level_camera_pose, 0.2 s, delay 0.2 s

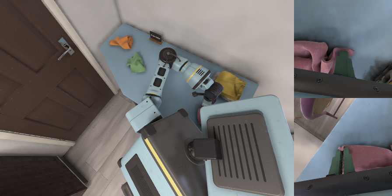R 429 910 187, 0 100 0, -96 1 -28, 5. L 287 911 323, 1 100 1, 41 -1 91, 0. Base. Camera 1746, -10 92 38, 99 10 0
R607728297500600500404501472005 L572728331501600501541499591000 B500500500

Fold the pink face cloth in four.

R607728297500600500404500472005 L572726331501600498542501591014
